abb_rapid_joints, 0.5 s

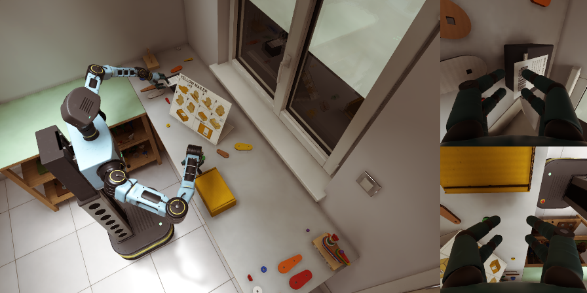R joints 68 54 -77 111 85 -76 -125, 440 -144 876, 0 27 -96, -100 1 0, 40, tips 19 -29 131, 19 28 131, -19 28 131, -19 -28 131. L joints 88 76 -120 67 -56 19 -27, 562 586 832, 67 3 -74, 74 3 67, 25, tips 18 20 131, 19 -21 131, -19 -21 131, -19 21 131. Torso joints 673. Base. Camera 206 -898 2197, 27 49 -83, 88 -48 0
T_ROB_R: MoveAbsJ [68.1,53.9,-77.4,110.9,85.2,-76.4,-125.0], vmax, fine, tool0;
T_ROB_R: g_MoveTo 40.4;
T_ROB_R: Set_thumb [18.8,-28.5,131.5];
T_ROB_R: Set_index [18.6,28.1,130.7];
T_ROB_R: Set_middle [-18.6,28.1,131.4];
T_ROB_R: Set_ring [-18.6,-28.2,131.0];
T_ROB_L: MoveAbsJ [87.6,76.2,-120.2,67.4,-56.0,19.4,-26.9], vmax, fine, tool0;
T_ROB_L: g_MoveTo 25.1;
T_ROB_L: Set_thumb [18.4,20.4,131.4];
T_ROB_L: Set_index [18.6,-20.9,131.3];
T_ROB_L: Set_middle [-18.6,-20.7,131.2];
T_ROB_L: Set_ring [-18.6,21.1,131.2];
Set_torso [672.9];
Set_base [0.0,0.0,0.0];

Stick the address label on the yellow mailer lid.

T_ROB_R: g_MoveTo 40.6;
T_ROB_R: Set_index [18.6,28.6,130.3];
T_ROB_R: Set_middle [-18.6,28.0,131.5];
T_ROB_R: Set_ring [-18.6,-28.1,131.1];
T_ROB_L: MoveAbsJ [86.2,73.9,-118.9,64.8,-54.0,20.0,-28.4], vmax, fine, tool0;
T_ROB_L: g_MoveTo 5.7;
T_ROB_L: Set_thumb [18.4,9.0,131.4];
T_ROB_L: Set_index [18.6,-11.6,131.2];
T_ROB_L: Set_middle [-18.6,-11.5,131.2];
T_ROB_L: Set_ring [-18.6,11.8,131.2];
Set_base [-0.1,0.1,0.0];
